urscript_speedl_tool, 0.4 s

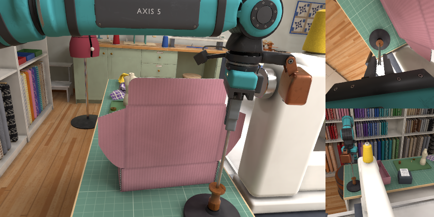R 166 211 476, 0 100 0, 16 0 99, 19. Camera 487, 3 37 93, 100 -8 0

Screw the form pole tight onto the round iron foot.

speedl(in_tool([0.000, 0.000, 0.000, 0.00, 0.00, -0.09]), a=5)
rq_move(255)
